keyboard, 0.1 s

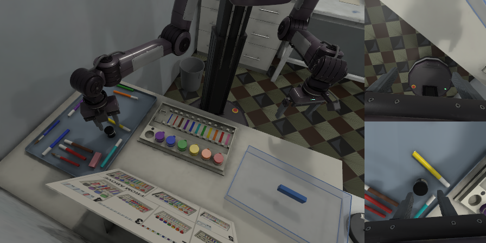R -254 594 400, 0 100 0, 95 -1 32, 47. L 431 572 447, 0 100 0, -99 0 -14, 110. Base. Camera 670, 2 82 58, 100 -2 0

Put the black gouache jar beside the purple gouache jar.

R> a3 e1
